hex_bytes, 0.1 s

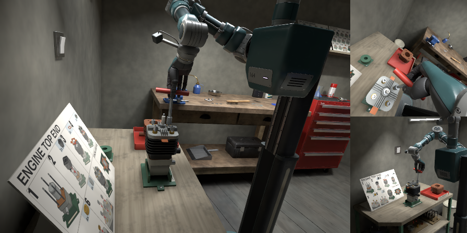R 5 144 711, -2 99 -10, -21 9 97, 7, tips 16 34 125, 21 57 126, 4 56 125, -13 51 121, -27 53 109. Base. Camera 1265, 4 30 95, 99 -12 0

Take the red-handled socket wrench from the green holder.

800800800800800800DC67FF7E68008008228008018278028038227FE80081E800800800800
